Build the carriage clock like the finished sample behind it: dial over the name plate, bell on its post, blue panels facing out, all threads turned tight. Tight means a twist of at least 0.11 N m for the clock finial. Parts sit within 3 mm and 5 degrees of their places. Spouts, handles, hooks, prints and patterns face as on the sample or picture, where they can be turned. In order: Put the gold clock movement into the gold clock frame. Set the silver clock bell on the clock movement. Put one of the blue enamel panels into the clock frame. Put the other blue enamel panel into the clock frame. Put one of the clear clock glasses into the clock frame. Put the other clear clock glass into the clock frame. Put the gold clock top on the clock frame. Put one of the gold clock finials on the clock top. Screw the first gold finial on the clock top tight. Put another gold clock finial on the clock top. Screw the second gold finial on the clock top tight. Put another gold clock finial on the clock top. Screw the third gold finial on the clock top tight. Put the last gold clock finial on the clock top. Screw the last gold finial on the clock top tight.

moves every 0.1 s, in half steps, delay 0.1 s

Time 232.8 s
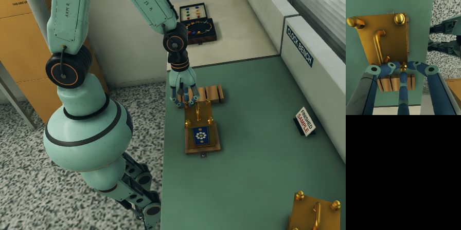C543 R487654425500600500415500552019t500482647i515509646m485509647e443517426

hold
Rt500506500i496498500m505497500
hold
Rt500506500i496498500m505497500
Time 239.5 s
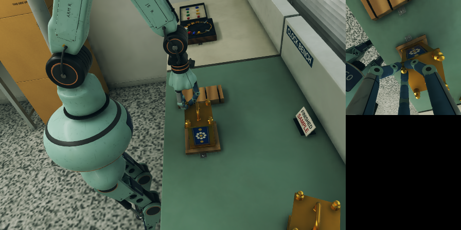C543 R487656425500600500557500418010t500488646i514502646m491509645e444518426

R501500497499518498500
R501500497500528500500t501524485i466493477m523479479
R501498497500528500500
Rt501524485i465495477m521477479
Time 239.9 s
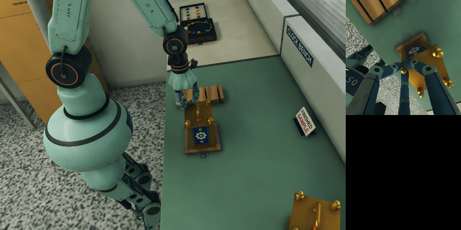C543 R487656425500600500543500410010t500488646i514501646m492510645e444518426

hold
Rt501524485i464497477m520475479
Rt501524485i464498477
R500500500t501524485m520474479
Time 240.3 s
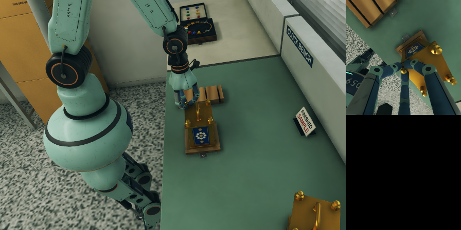C543 R487656425500600500540500408010t500488646i514501646m492510645e444517426

Rt502524485i463498477m520474479
Rt502523485i464498477m520473478
Rt502523485i463499477
R500500500t502523486m520472478
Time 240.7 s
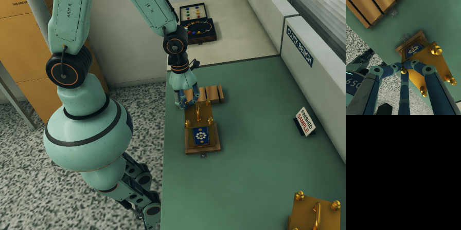C543 R487656425500600500540500408010t500488646i513503646m490509646e444518426

Rt502523486
Rt502523486i464498477
Rt502523486
Rt501517491i474494484m517480485
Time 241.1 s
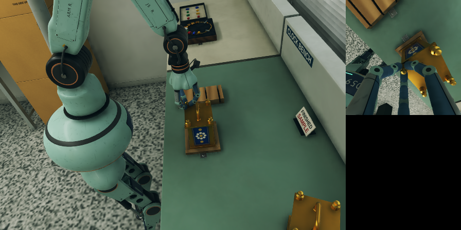C543 R487656425500600500540500409010t500488646i512505646m488508646e444518426

Rt500505498i492499497m506494497
Rt500499500i501500500m499501500
Rt500497500i503502500m497502500
Rt500495500i504504500m495502500
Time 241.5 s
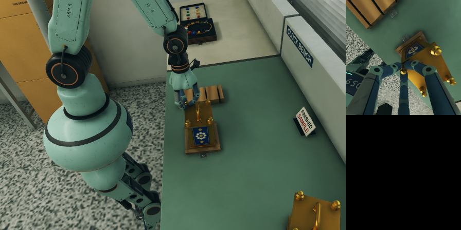C543 R487656425500600500540500408014t500486647i514504647m487510646e444518426

Rt500492500i505506500m493502500
Rt500494500i504507500m496501500
Ri502504500m498500500
R500496500i500501500
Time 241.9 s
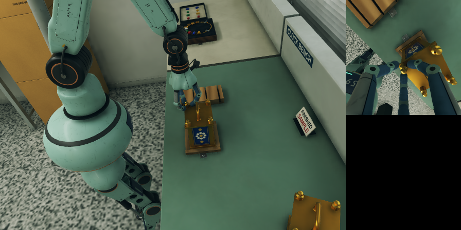C543 R487656425500600500540500408027t500479646i519510646m482511646e444518426

R501478497
R501458497
R501436497
R502422499
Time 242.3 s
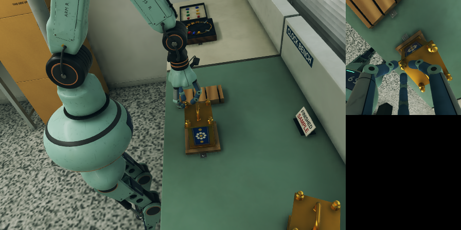C543 R487649424500600500540500408027t500479646i518511646m482511646e437514426

R500416500
R500422500
R500438500
R500458500499500503500
